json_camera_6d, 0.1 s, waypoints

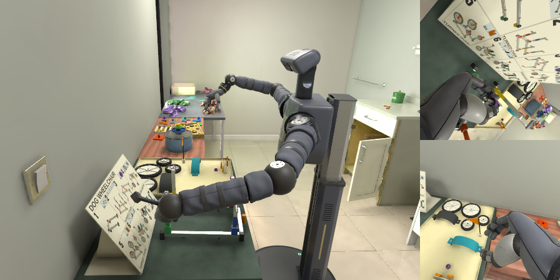R 12 -183 1644, -5 98 -17, -100 -4 7, 27, tips 15 25 125, 24 68 125, 6 67 125, -10 40 66, -22 39 60. L -157 205 968, -2 -34 94, 32 -89 -31, 11, tips 16 -33 124, 24 -59 126, 6 -59 125, -10 -43 55, -22 -42 50. Base. Camera 1523, 1 -94 -35
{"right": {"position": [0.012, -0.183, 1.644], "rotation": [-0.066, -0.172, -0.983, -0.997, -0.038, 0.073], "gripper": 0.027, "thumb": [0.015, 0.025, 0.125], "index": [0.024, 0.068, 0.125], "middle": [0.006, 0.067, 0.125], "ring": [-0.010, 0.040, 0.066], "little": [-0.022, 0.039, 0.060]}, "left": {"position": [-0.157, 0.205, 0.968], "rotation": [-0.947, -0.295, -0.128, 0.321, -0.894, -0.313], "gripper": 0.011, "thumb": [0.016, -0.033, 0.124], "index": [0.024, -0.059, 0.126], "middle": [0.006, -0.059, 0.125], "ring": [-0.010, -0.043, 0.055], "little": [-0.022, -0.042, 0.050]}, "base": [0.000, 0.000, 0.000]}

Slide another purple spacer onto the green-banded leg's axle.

{"right": {"position": [0.012, -0.182, 1.644], "rotation": [-0.068, -0.178, -0.982, -0.996, -0.041, 0.077], "gripper": 0.028, "thumb": [0.015, 0.025, 0.125], "index": [0.024, 0.068, 0.125], "middle": [0.006, 0.067, 0.125], "ring": [-0.010, 0.040, 0.066], "little": [-0.021, 0.039, 0.060]}, "left": {"position": [-0.157, 0.206, 0.967], "rotation": [-0.947, -0.295, -0.128, 0.321, -0.894, -0.313], "gripper": 0.000, "thumb": [0.016, -0.034, 0.124], "index": [0.024, -0.058, 0.126], "middle": [0.006, -0.059, 0.125], "ring": [-0.010, -0.044, 0.055], "little": [-0.021, -0.041, 0.051]}, "base": [0.000, 0.000, 0.000]}
